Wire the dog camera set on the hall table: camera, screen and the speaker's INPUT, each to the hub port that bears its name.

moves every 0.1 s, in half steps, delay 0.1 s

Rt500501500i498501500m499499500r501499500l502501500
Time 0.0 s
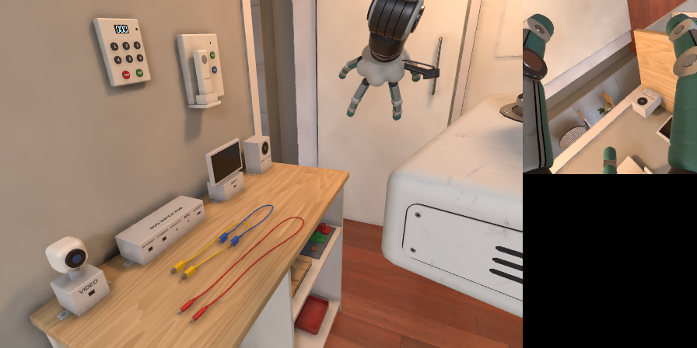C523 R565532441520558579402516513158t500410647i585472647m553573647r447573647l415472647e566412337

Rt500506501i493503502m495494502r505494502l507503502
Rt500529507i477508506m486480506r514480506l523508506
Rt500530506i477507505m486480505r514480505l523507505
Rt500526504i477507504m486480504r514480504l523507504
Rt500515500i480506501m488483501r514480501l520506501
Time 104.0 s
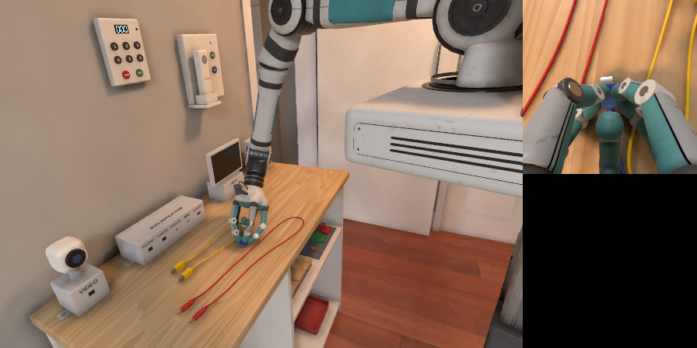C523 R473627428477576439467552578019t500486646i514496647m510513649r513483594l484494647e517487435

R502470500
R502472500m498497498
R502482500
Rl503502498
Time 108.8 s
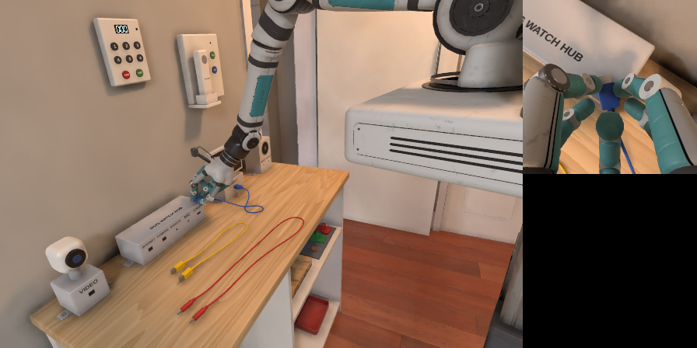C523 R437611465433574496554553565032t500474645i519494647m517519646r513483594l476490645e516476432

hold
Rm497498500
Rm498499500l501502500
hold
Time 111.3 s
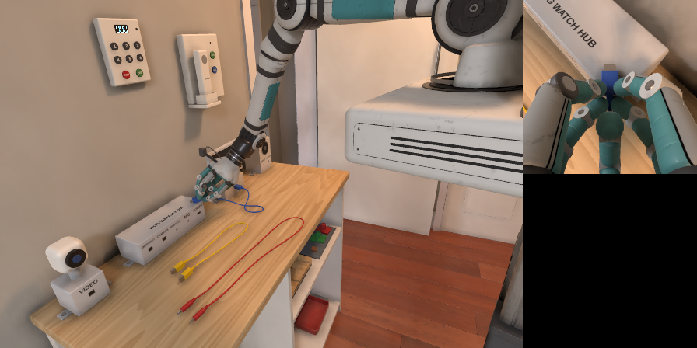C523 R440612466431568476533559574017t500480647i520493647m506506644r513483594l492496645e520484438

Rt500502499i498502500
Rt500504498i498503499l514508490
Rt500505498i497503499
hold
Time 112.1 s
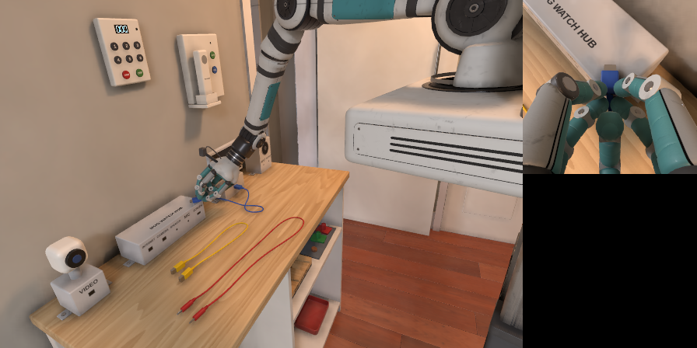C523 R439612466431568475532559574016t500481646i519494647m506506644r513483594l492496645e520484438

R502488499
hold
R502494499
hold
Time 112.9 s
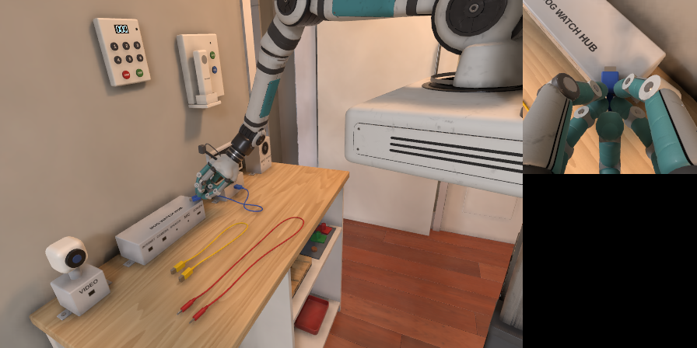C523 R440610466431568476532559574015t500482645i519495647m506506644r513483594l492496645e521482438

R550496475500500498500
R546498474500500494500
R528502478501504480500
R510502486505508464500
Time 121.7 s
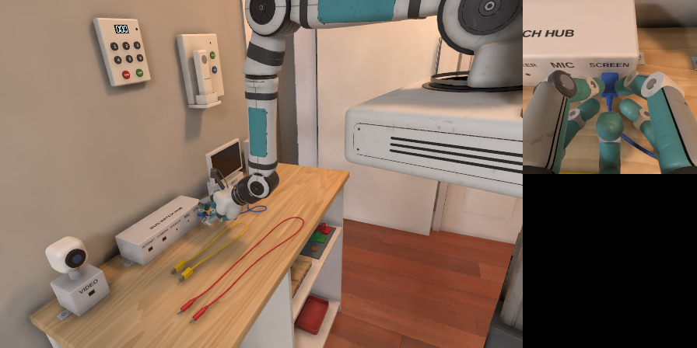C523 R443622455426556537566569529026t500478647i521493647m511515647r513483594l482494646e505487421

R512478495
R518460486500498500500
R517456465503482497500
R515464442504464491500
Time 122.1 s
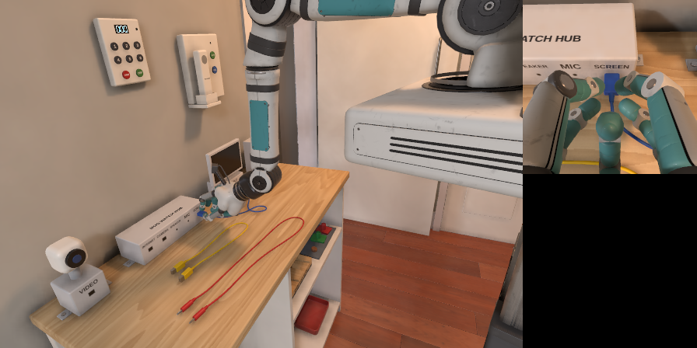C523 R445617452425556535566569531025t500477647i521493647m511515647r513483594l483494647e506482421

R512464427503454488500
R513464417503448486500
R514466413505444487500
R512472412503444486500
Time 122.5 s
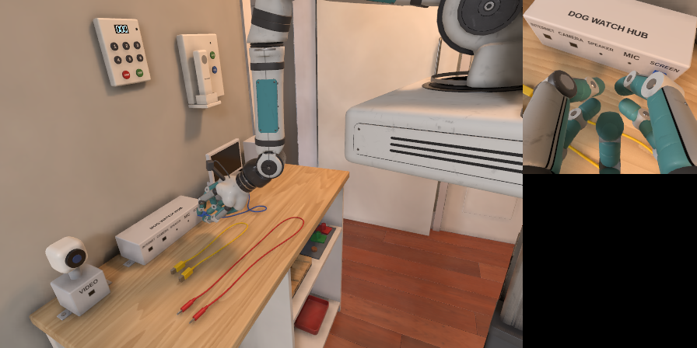C523 R447609434423562510557561555025t500477647i521493647m511515647r513483594l483494647e509471420

R511486414503444486500
R511498414503444486500
R511512414503444486500
R509524414503444486500
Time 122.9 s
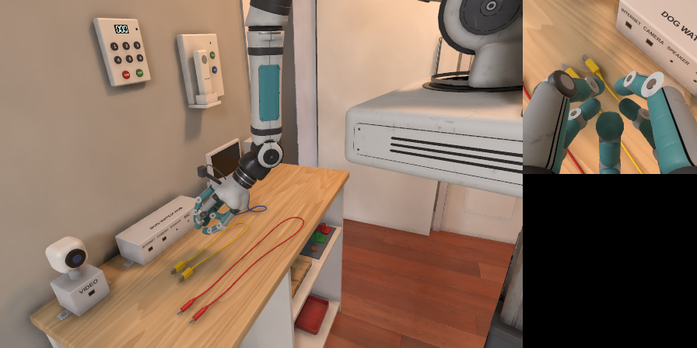C523 R450608414431570481535554577025t500477647i521493647m511515647r513483594l483494647e509464416

R511536416504444484500
R510540420505446487500
R510536426505452489500
R508530436503458488500
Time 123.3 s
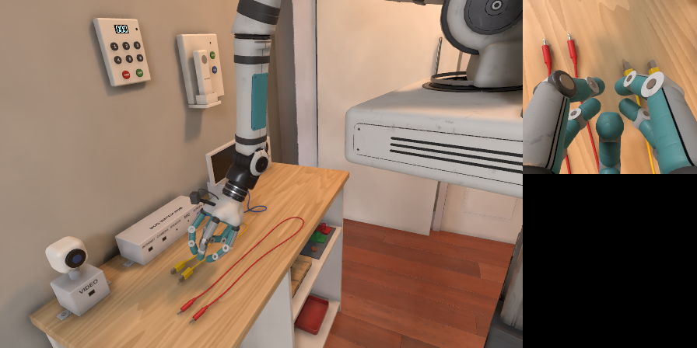C523 R452616395452578460506549587025t500477647i521493647m511515647r513483594l483494647e504467411

R506524450502468490500
R504516466501478494500
R504508483500488498500
hold
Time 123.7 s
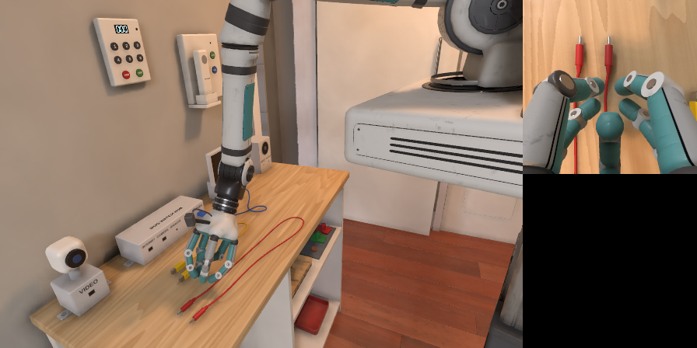C523 R453621385467581452489547588025t500477647i521493647m511515647r513483594l483494647e500472405

hold
R492506483488502507500
R480514466478502515500
R475518461473504518500
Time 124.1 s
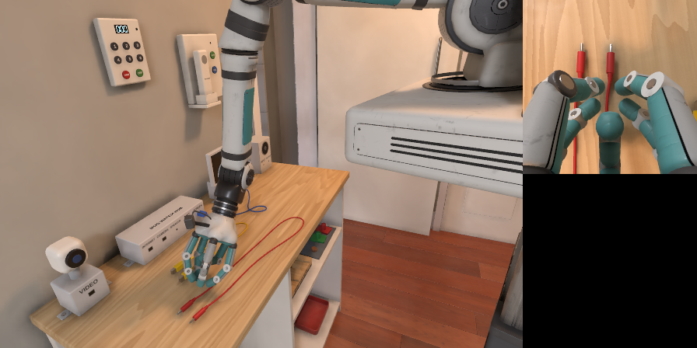C523 R452623382463577447488552585025t500477647i521493647m511515647r513483594l483494647e499474405

R474516463474504520500
R483514471482502516500
R492514483487502509500
R498512493
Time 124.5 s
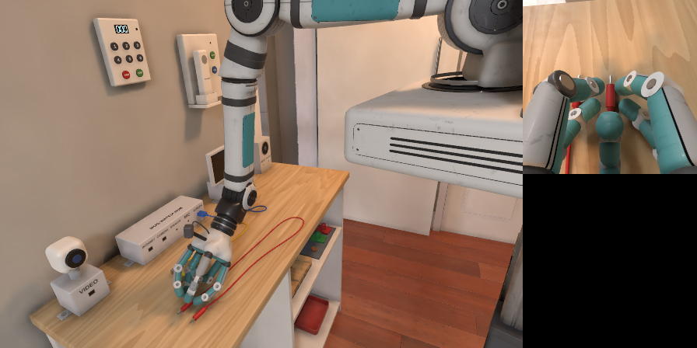C523 R446626375454563437482563576025t500477647i521493647m511515647r513483594l483494647e497487406

R502512499
R502508500
hold
Rm499503501l498503500
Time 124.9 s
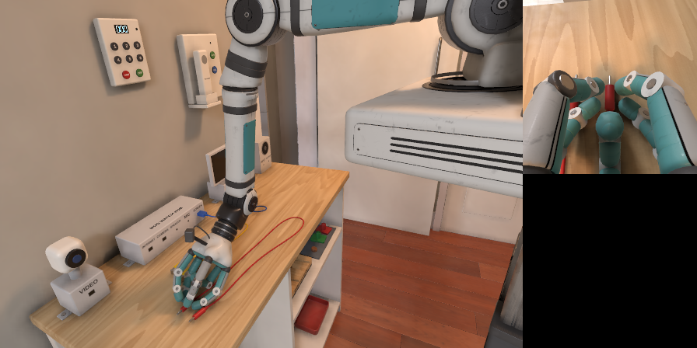C523 R446628375453561436482564574025t500477647i521493647m512513646r513483594l484493646e496491406

Rm498504501l497505500
Rm497506502l495506501
Rm497508502l494507501
Rm490495499l508508499
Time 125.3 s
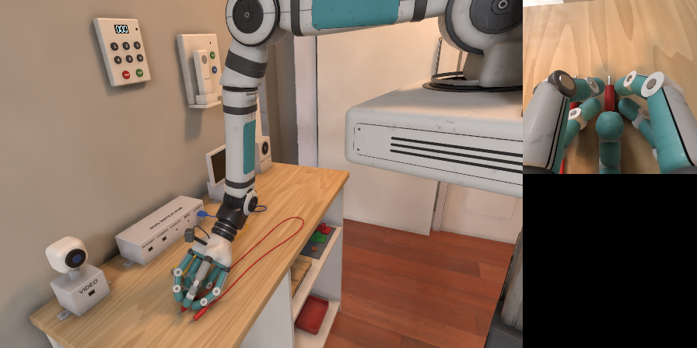C523 R445628375453561436482564574025t500477647i521493647m511514646r513483594l483494646e496491406

Rm486485488l515508492
hold
Rm491492491l506505496
Rm492495494l504507497
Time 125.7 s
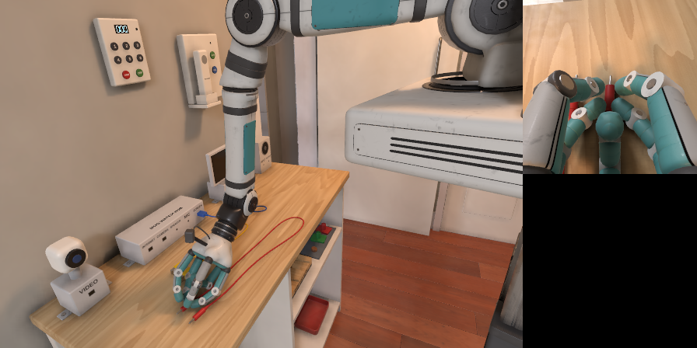C523 R445629375453561436482564574019t500477647i521493647m506507643r513483594l489496645e496491406

Rm492496495
Rm493496495
hold
hold
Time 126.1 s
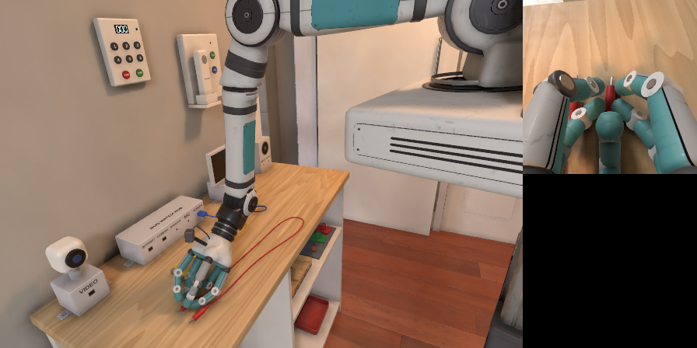C523 R445628375453561436482564575020t500478647i521493647m505509643r513483594l488496645e496491406

hold
R504488501
R504476501
R502470500l507505496
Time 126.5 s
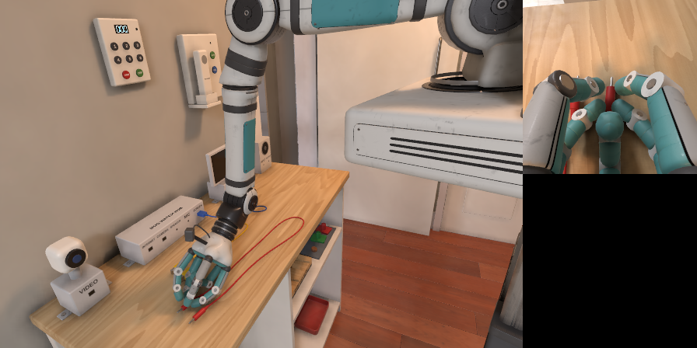C523 R446627375453561436482564575020t500478647i521493647m505509643r513483594l487498646e496490406

R502472500l508503496
R502482499m494496496l509502495
hold
hold
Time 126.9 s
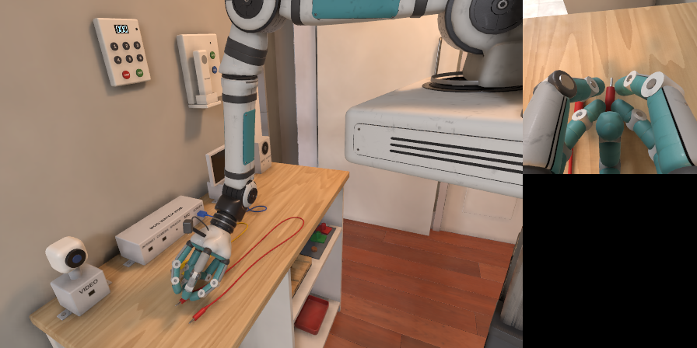C523 R446623375453561436482564575020t500478647i521493647m505509643r513483594l487498646e497485406

hold
Rm490484487l519504488
Rm490484486l519504487
hold
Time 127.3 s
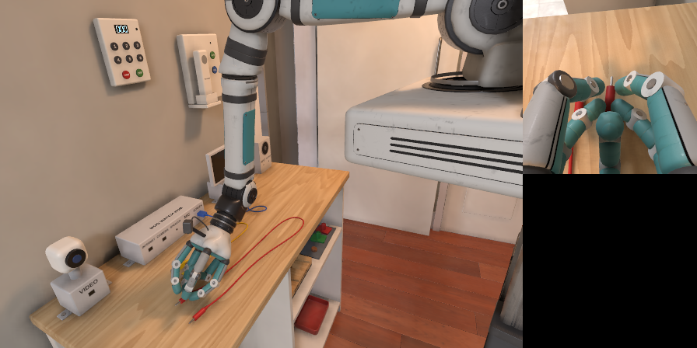C523 R446623375453561436482564575019t500478647i521493647m506506642r513483594l489496645e497485406

Rm487490488l515509489
Rl513510490
Rm486492489
hold
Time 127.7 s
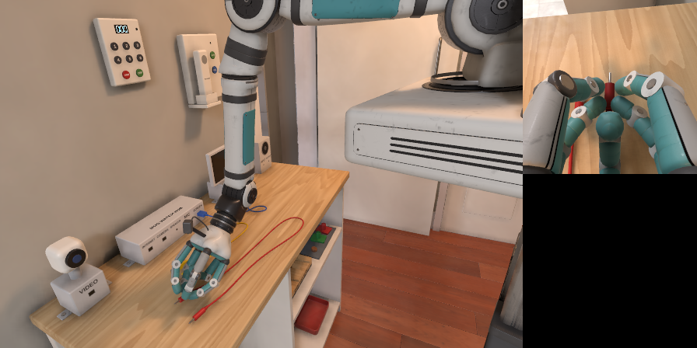C523 R446623375453561436482564575019t500478647i521493647m507505642r513483594l490495644e497485406

hold
hold
R502490515500512500500
R501482529500526498500
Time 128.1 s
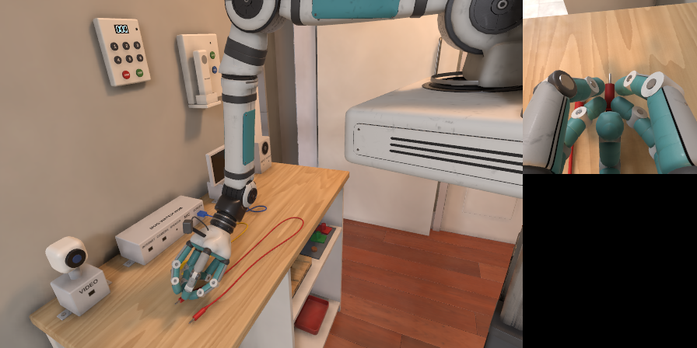C523 R446622375452561437483564575019t500478647i521493647m507505642r513483594l490495644e497485406

R502472542500538498500
R501468552500548498500
R501472562501554496500
R499478568501558496500
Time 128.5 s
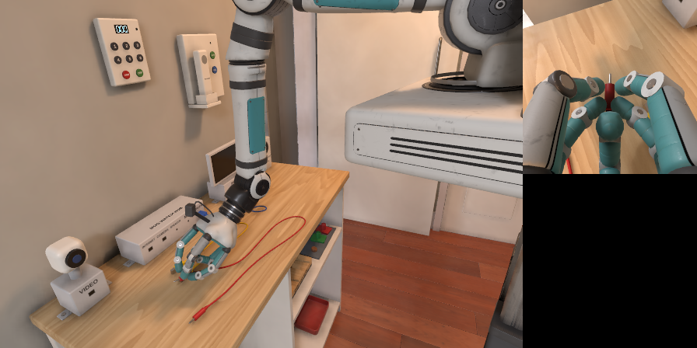C523 R445617386436562455509564576019t500478647i521493647m507505642r513483594l490495644e499478408

R498486572501562496500
R498496574501562496500
R496504573503562497500
R496506573503560497500
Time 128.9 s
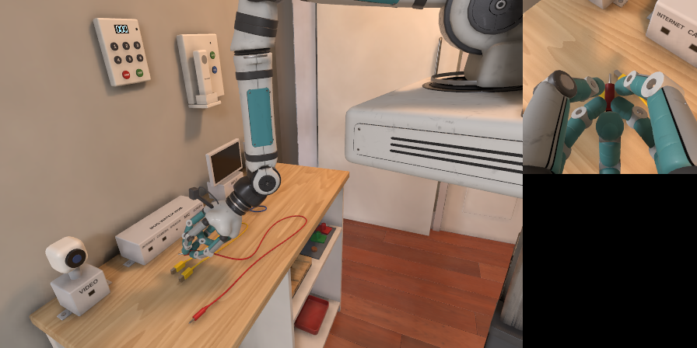C523 R444615403425565488544563564019t500478647i521493647m507505642r513483594l490495644e500473407

R496506573501560496500
R496506571501560496500
R497504561503552497500
R494504550502542499500
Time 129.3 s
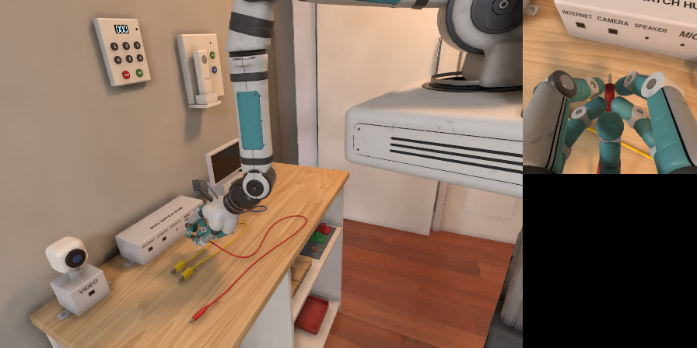C523 R443617420429567521569561538019t500478647i521493647m507505642r513483594l490495644e499473403

R484510537502526499500
R475514527502512499500
R470514519500504500500
R474512514
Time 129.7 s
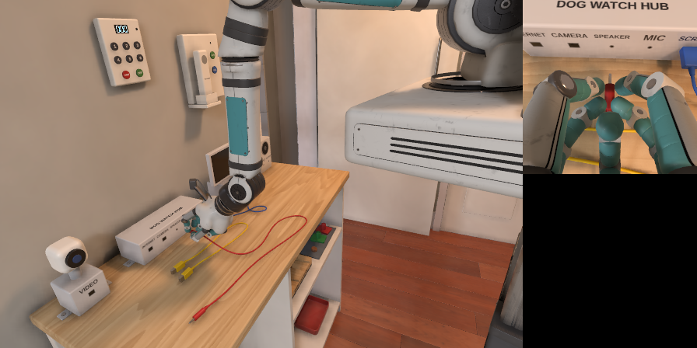C523 R438620429435568533576560527019t500478647i521493647m507505642r513483594l490495644e497477401

R485506511
R495502505
hold
hold
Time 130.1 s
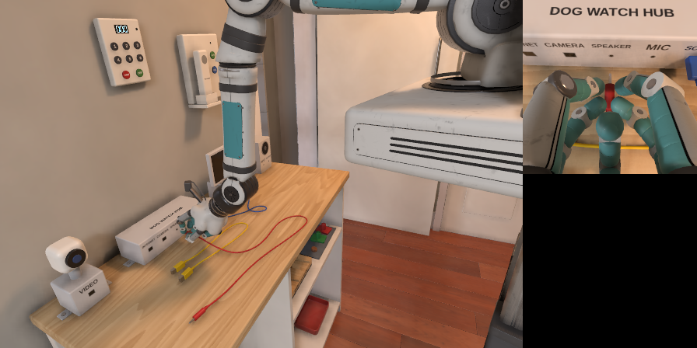C523 R435622430435568533576560527019t500478647i521493647m507505642r513483594l490495644e497479402

hold
R497498503
R490496508502500500500
R487496509
R488496507501502502500
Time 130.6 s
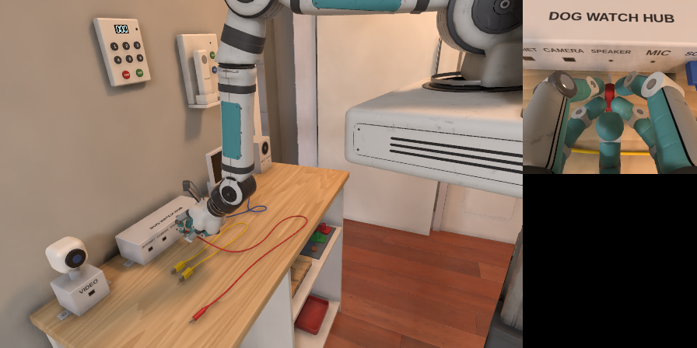C523 R434621431435568534576560527019t500478647i521493647m507505642r513483594l490495644e497480402

R490496506
R492496506
hold
R501498502
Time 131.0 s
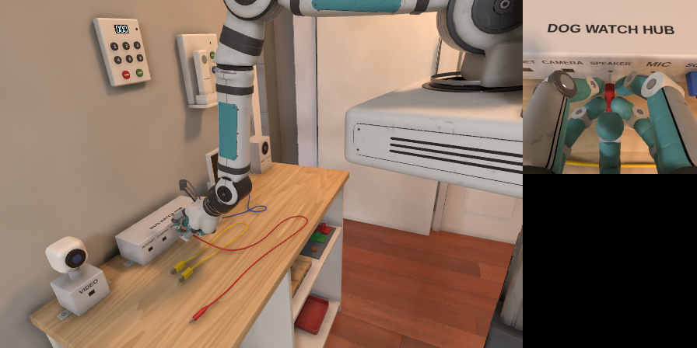C523 R431621433434567535575560527019t500478647i521493647m507505642r513483594l490495644e496480402

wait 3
R500498500
R498498501
R498498501
R498498501
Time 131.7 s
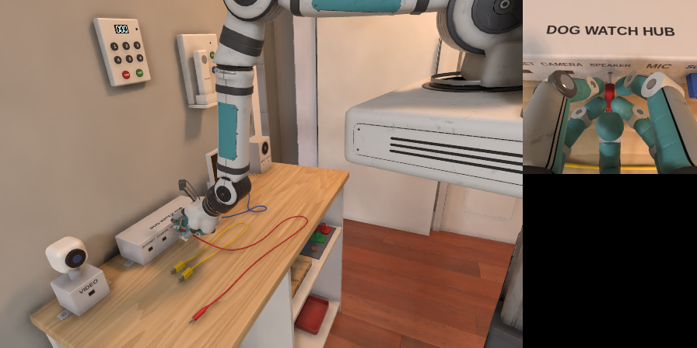C523 R431621433434567535575560527019t500478647i521493647m507505642r513483594l490495644e496481402

R500498502
hold
hold
hold
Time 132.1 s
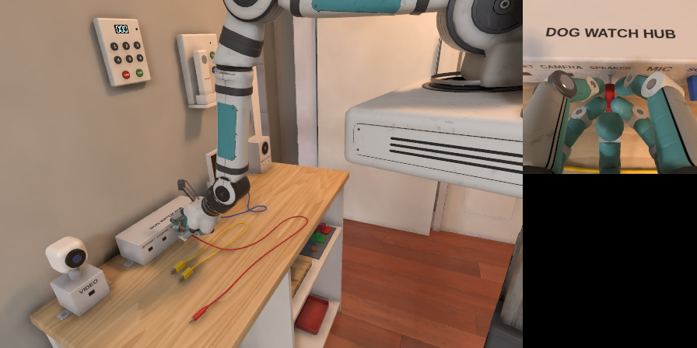C523 R430621433434567535575560527019t500478647i521493647m507505642r513483594l490495644e496481402

R500496502
R497496503
R495496503
R493496504
R493496504
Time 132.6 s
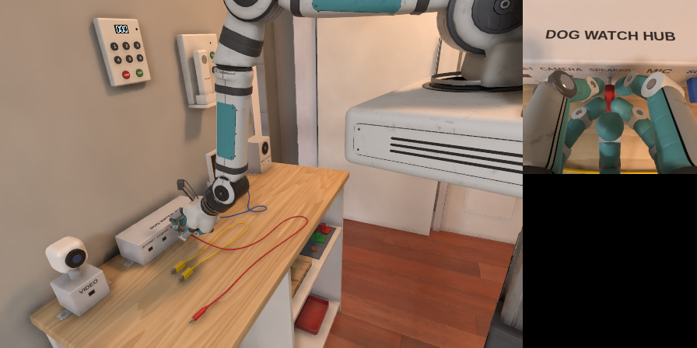C523 R429621433434567535575560527019t500478647i521493647m506506642r513483594l489496645e496481402

R492496506
hold
hold
R502498500
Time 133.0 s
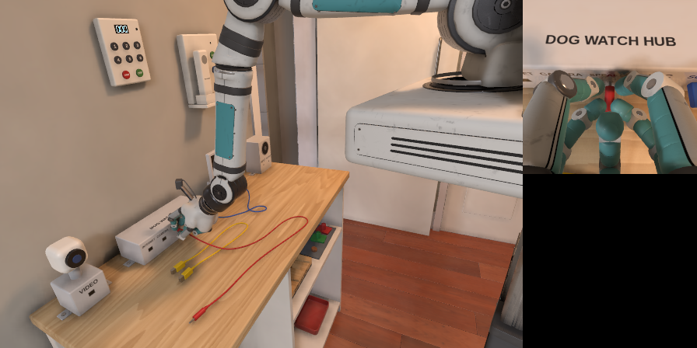C523 R428621434434567535575560527019t500478647i521493647m505507642r513483594l489497645e496481402

R504498499
hold
hold
R504498499
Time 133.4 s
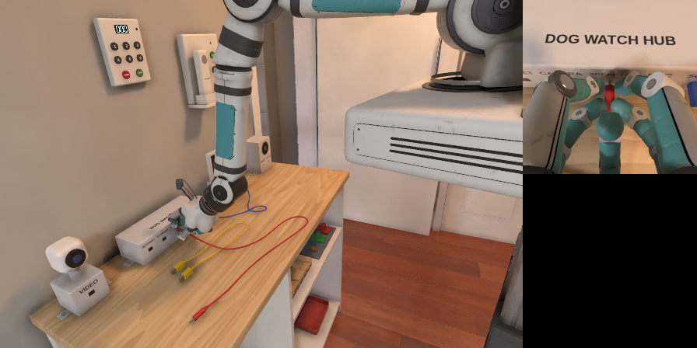C523 R429621434434567535575560527019t500478647i521493647m506506642r513483594l489496645e496481402

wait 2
Rm501502499l498500498
Rm506508500l491497500
Rl490497500
Rm505508500l490497500
Rm504507503l496499501
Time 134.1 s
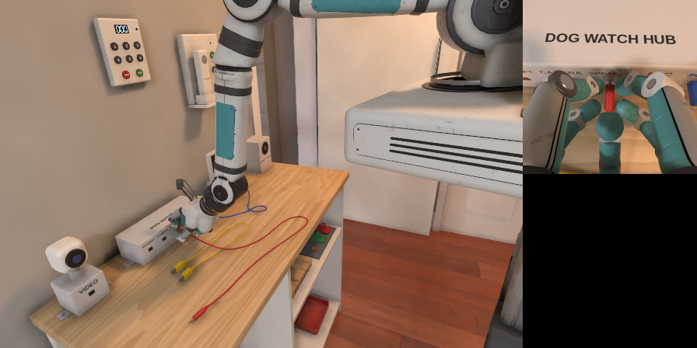C523 R429621434434567535575560527025t500478647i521493647m511513641r513483594l481493644e496481402

Rm501503504l501500502
Rm498499503l503501502
Rm498498503
Rl502501501
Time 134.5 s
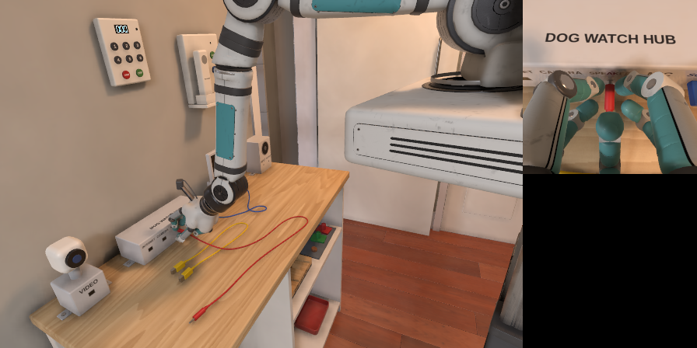C523 R429621434434567535575560527026t500477647i521493647m511515645r513483594l481494646e496481402

hold
hold
R509500496503500505500
R517502492506502510500l501500500
R519502488507502512500
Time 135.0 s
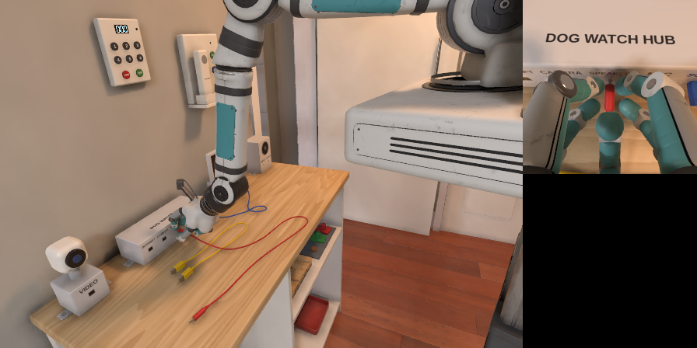C523 R429621434433566535574561527026t500477647i521493647m511515646r513483594l482494647e496482402

R517500490507502512500
hold
hold
hold
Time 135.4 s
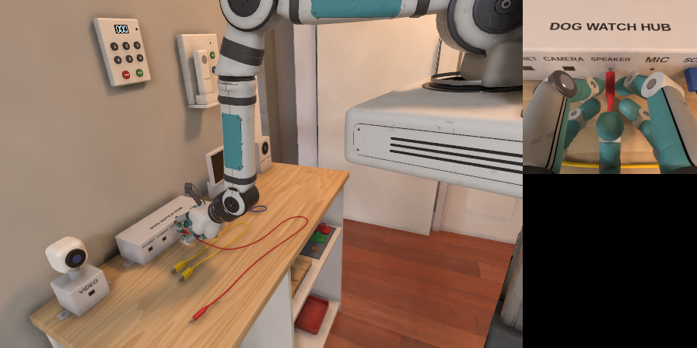C523 R432622432429559539570565529026t500477647i521493647m511515646r513483594l483494647e495485401

R504498499
Rm494492499l509503499
hold
Rm494492499l510503499
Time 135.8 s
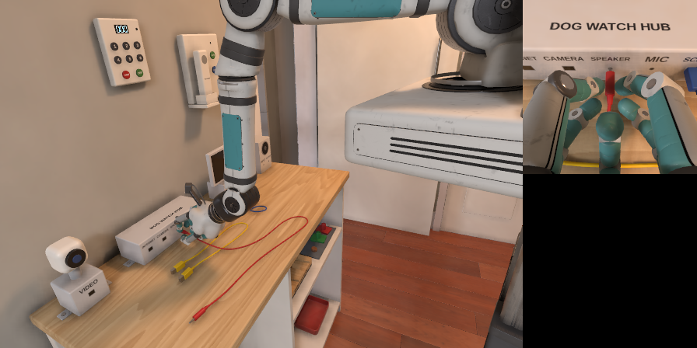C523 R432622432429559539570565529023t500477647i521493647m509512647r513483594l486495647e495485401

Rm496495499l507502499
Rm496496499l505502499
Rm494493498l507503497
Rm492491496l510504495
